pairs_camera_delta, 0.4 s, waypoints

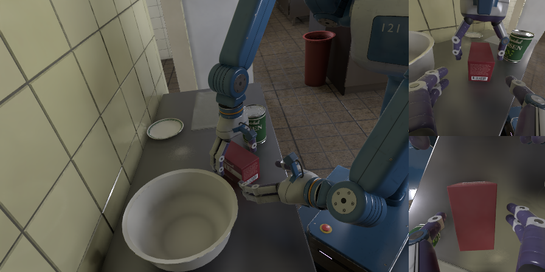R 87 62 755, 14 81 57, -80 43 -41, 110, tips 0 -66 145, 12 61 147, -12 62 147. L 144 98 667, -48 -8 87, 80 -44 41, 104, tips 0 61 145, 12 -60 147, -12 -60 147. Camera 1335, -15 -81 -57

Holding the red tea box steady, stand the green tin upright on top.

R: position x=+10 y=-79 z=-7 rotation rx=+2.4 ry=+0.9 rz=+3.2 grip=+4 thumb thumb_x=+0 thumb_y=-1 thumb_z=+0 index index_x=+0 index_y=+4 index_z=+0 middle middle_x=+0 middle_y=+3 middle_z=+0 | L: position x=-1 y=+0 z=+0 rotation rx=-0.1 ry=+0.0 rz=+0.0 grip=+1 thumb thumb_x=+0 thumb_y=+0 thumb_z=+0 index index_x=+0 index_y=+0 index_z=+0 middle middle_x=+0 middle_y=+0 middle_z=+0
